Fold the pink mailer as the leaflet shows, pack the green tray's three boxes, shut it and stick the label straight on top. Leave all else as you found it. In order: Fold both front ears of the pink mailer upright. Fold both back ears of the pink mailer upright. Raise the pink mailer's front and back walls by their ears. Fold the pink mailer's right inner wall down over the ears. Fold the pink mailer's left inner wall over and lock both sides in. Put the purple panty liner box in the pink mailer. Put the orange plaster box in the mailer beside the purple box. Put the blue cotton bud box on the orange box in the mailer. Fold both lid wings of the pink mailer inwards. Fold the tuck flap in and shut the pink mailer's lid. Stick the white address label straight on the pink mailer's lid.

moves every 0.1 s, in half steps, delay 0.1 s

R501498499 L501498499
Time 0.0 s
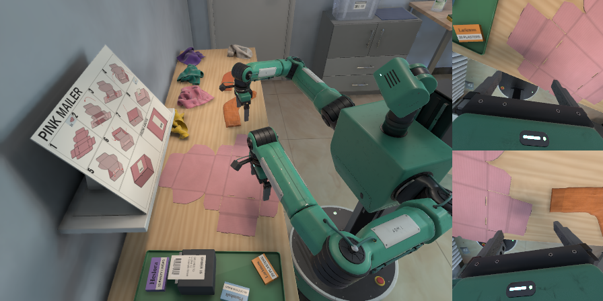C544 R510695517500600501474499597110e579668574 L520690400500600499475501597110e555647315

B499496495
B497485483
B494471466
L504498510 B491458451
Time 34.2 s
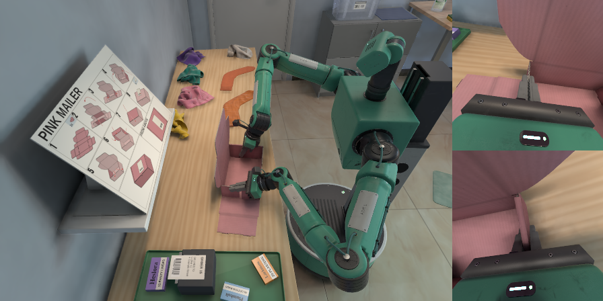C544 R507727478462592505516501599011e545646561 L493718420411542516518500598002e571681324

hold
R504504496499500496490 L501508501
L501512501
R504506496500498494500 L500516500500500503500
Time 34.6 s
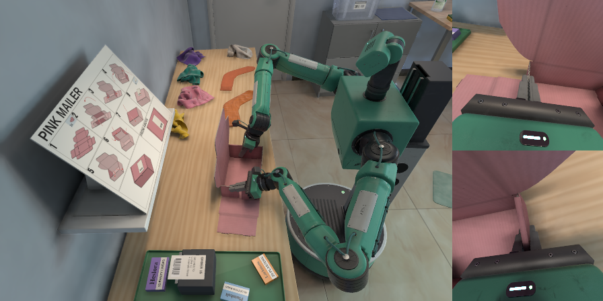C544 R506728478462592505516501599010e545645561 L493718420411542516518500598002e571681324

L500520500
R504508496499498493500
L500520500501500501500
hold
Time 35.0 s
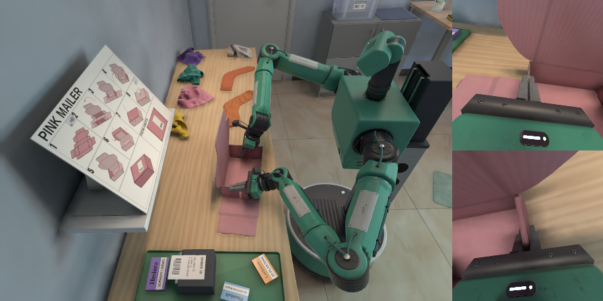C544 R506728478462592505515501599009e545645561 L493718420410541516518500598002e571681324

hold
hold
L500520500501500501516
hold
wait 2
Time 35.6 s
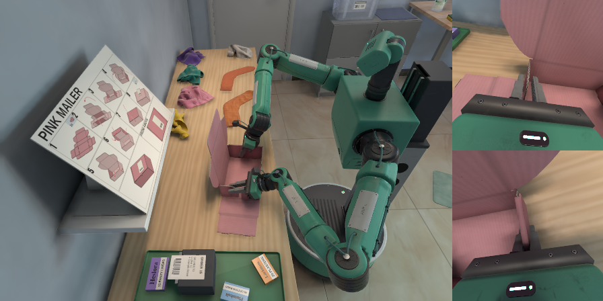C544 R506728478462592505515501599009e545645561 L493719420411542516518500598018e571681324

L506508497500498503508
L514478492499494493500
L520448486498492483500
L515442478499496473500
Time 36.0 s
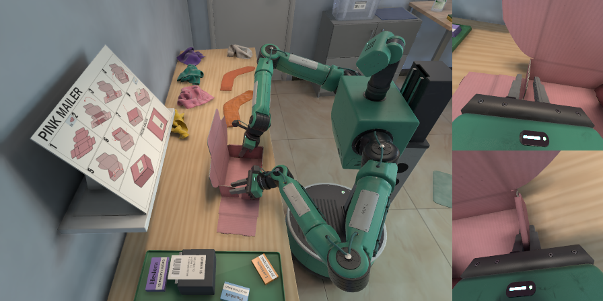C544 R506728478462592506516500599009e545645561 L495716419413548514516499599026e571680324

R504508499e497510503 L508460473502500468500e522456485
L501478469507502466500
L498486466508504468494
L497490465509504466500
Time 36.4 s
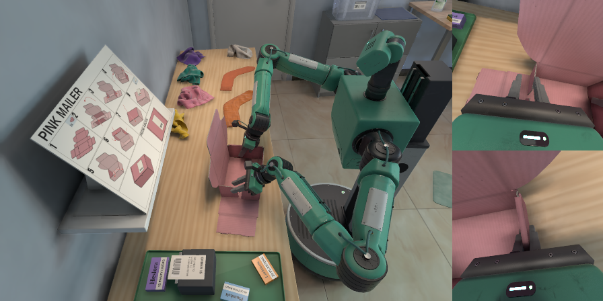C544 R506728478462592506516500599009e545645561 L496708413427567516515493599025e576672321

L495488466508504465496
R504508499492498497500 L497488465508504465500
R506508500486498497500 L497486459509506466496
R506508500482498495500 L496486452512506466500
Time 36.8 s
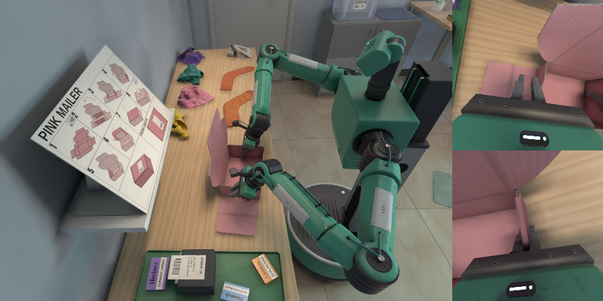C544 R506728478462592504515502599009e545645562 L494706404447582523515483597012e580669319

R504508502482498498500 L494484445515504469497
R504508502482498498500 L493480429522504477500
R504508502483498497500 L492482416526502484500
R504508502483498497500 L491490409527500491500
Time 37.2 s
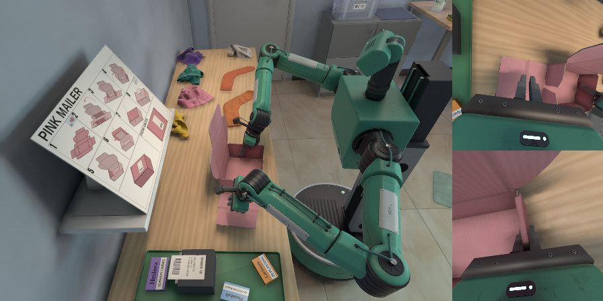C544 R506728478460591493515514598009e547648569 L493702390466587536514467593008e585669316

R503508500483498497500 L489506416524500496492
R503508500482498498500 L493546446516500499500
R504508502483500497500 L498580486
R504506502489500497500 L503578535
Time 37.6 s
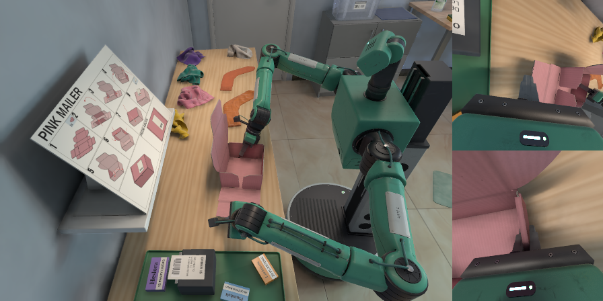C544 R507728479459590483514525596009e549651575 L491709376469582549512453587000e594671313

L510554568500500500500e477502505
R503508497507498493500 L510522557
R503508497517498492500 L506494530500500500512
R503508494523500492500 L504488518
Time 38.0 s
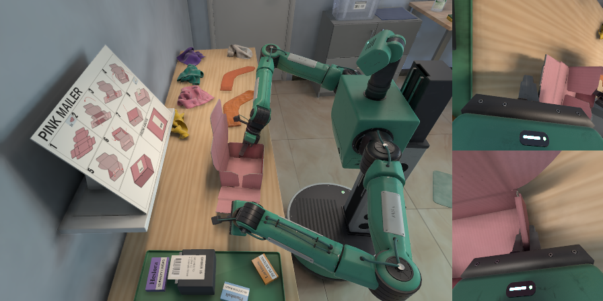C544 R507728479460590484514523596009e549652576 L492718386469582549512453587000e591672314

R503508494523500492500 L504490521500500500524
R503508494523498492500 L505494526
R503508497521498491500 L505494528499500501509
R503508497514498492500 L507490540
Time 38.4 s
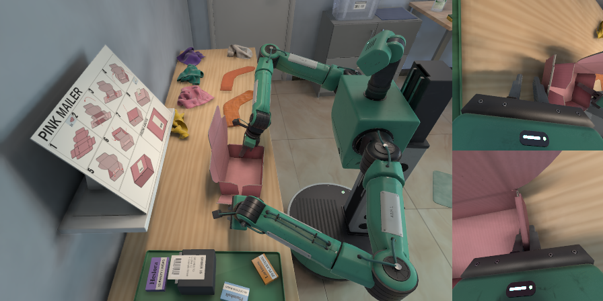C544 R506728478462592501515505599009e545647565 L493717390469582549512453587033e590672314

L509482553500500500512
L508480561
L508482561500500500511
Re499512501 L511484561e467492515
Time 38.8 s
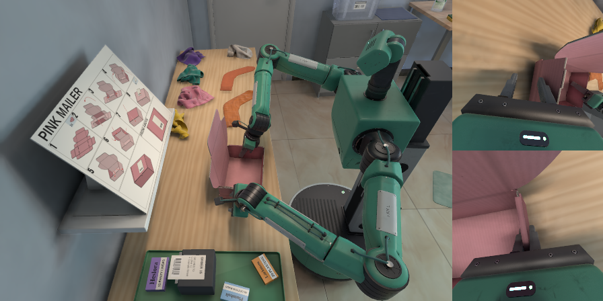C544 R506728477462592506515500599009e544645561 L494713401469582549512453587055e585671316

L510488560497500500508
L508494558
L509502553494500500503
L507508551489500503500
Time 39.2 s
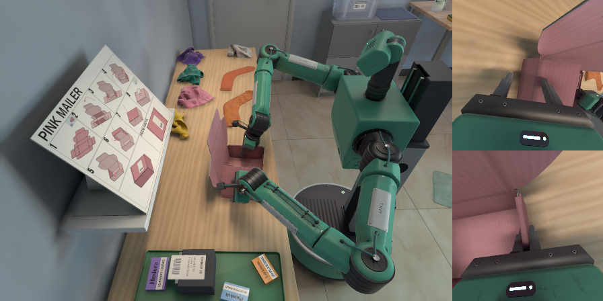C544 R506728477462593504515501599009e545646561 L496712413468583547512455588066e578670319

L509514553483502502500
L507524545477502502500
L506534536472500502495
L505538523467500503500e448492535
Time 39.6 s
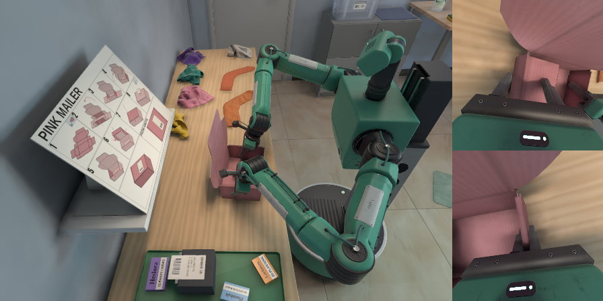C544 R506728477462592506514500599009e545646561 L497715422467588535513468594063e569669325

L503546511465500503500e451490535
L501560510463500502500
L501576507460500499494
R497502503500500500500 L497502503500500500500 B500500500
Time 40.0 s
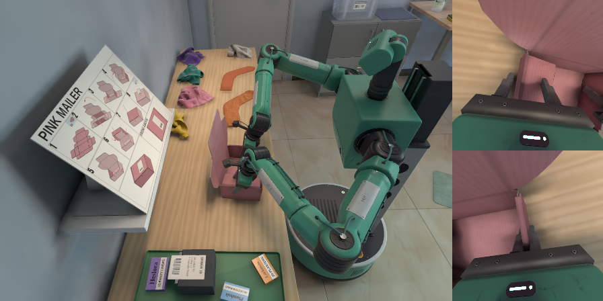C544 R506728478462592506514500599009e544646561 L497716423461591516513489598052e561666331

L494502503500500500507 B500500500
L496502504
hold
hold
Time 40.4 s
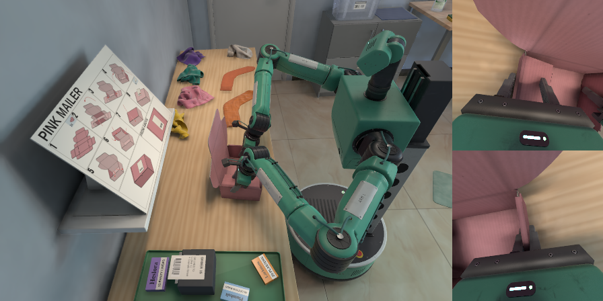C544 R506728478462592506514499599009e545645561 L497716423461591517513487598054e560666331

R500502503
hold
hold
R500514500499500499508
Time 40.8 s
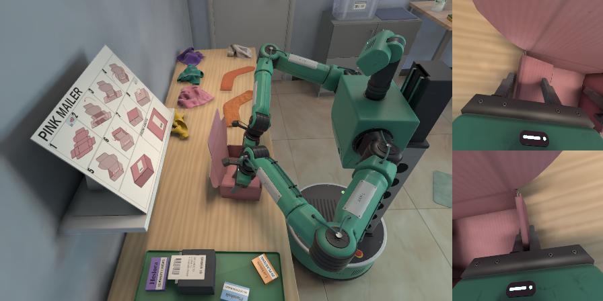C544 R506728478462592506514499599009e545645561 L496716423461591516513488598060e560666331

R500526500497500497500
R500536500
R500544500499498496508
R500552500
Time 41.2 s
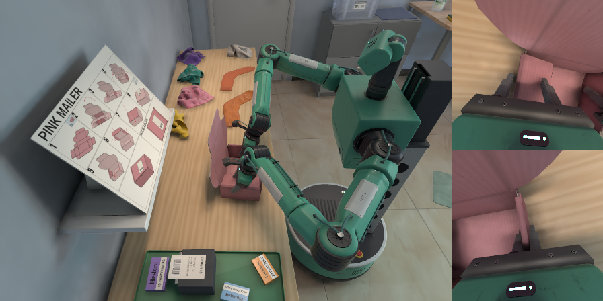C544 R506728478462592506514500599009e544646561 L497716423461591516513488598060e560666331

R500554500497500497508
hold
hold
hold
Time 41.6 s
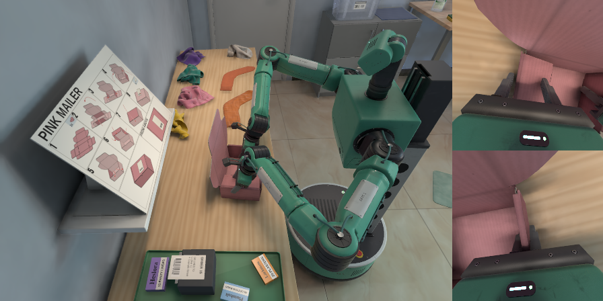C544 R506730478464593506514499599010e544648561 L497716423461591516513488598060e560666331

hold
R497524500500498503490 L503498503499502496494
R499512499 L507498504497504494493
R499508499 L506508503496502496500
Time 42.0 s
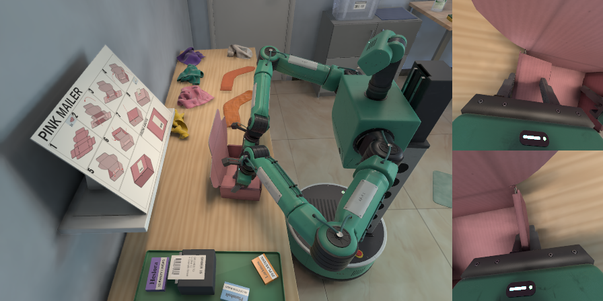C544 R506730478464593506514499599009e544648561 L497716423463592516514489598053e560666331

L504520502494500500500
L503526500493500501500
R500508500 L503524500493500501500
L503516500
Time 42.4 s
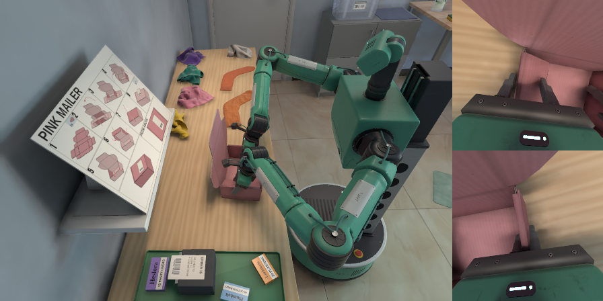C544 R506730477464593505513499599009e544648561 L498720423463592512514493599053e558667332

hold
hold
hold
R500508500499502501500 L500514497490500501500
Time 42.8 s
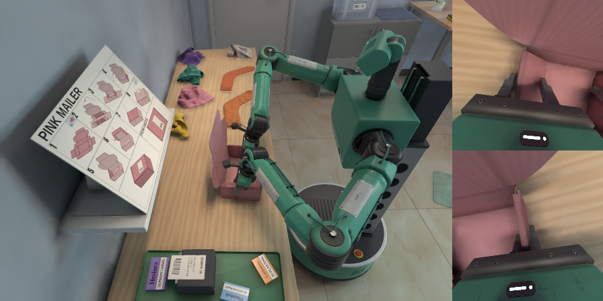C544 R506730477464593505514499599009e544647561 L498721423463592511514494599053e558667333

L499528493479500504497e475494523
L497534491473500504500
L497530489474500502495
L499518487484500501500
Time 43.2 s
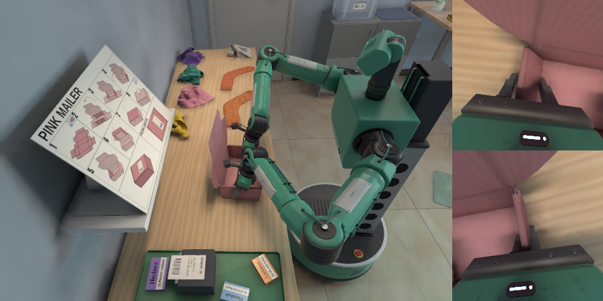C544 R506730477464593505514500599009e544648561 L497727421461592498514509599048e554666336

L499504484494500500489
L500498483500500500500
L499496484504500502485
L496496493513498499500
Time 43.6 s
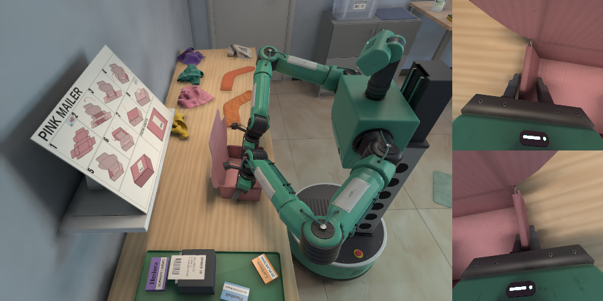C544 R506730477464593505514500599009e544648561 L497728419461592494515512598037e554667336

L490498498517498498500
L492498500513500499500
R501508507501498501500
hold
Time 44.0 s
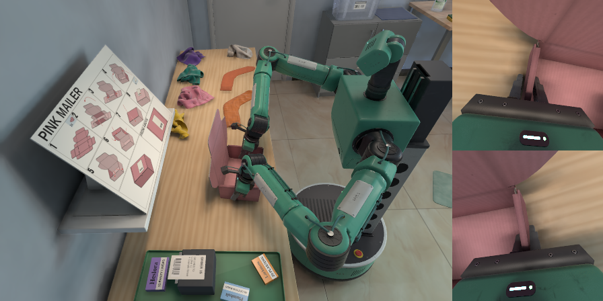C544 R506730477465593505515500599009e544648560 L496728418463593505515501599023e558668333

L499496499499498501477
L499496499
hold
hold
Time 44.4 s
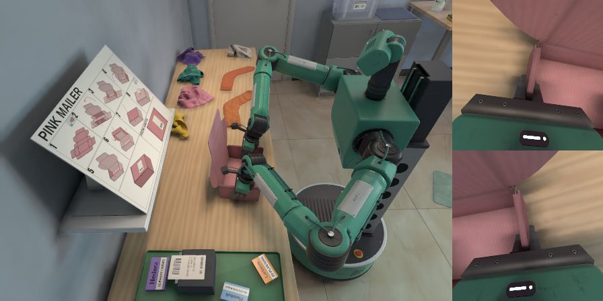C544 R506730477464593505515501599009e544648561 L496728418463593505515501599009e558668333

hold
hold
R503508506501498501508 L500510500499498501508
R503510506 L501522499
R501518504 L501528499
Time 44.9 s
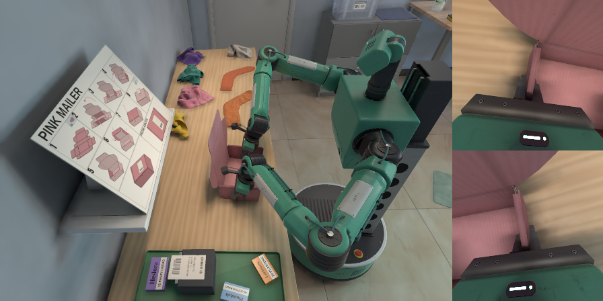C544 R506730477464593506515499599009e544648560 L496729419463593505515501599009e558669333

R501528504500498503508 L501538499499498501508
R501538504 L500550497
R501548504 L500554497497498500508
R501550504 L500552497
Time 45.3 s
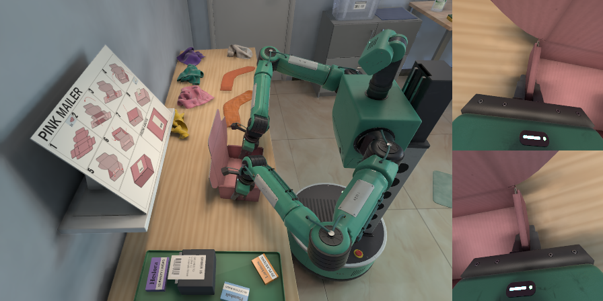C544 R506731477464593506515500599010e543648560 L496731418463593505515501599010e557669333

R500550506500498503508
R500548506
L499542499500498503500
hold
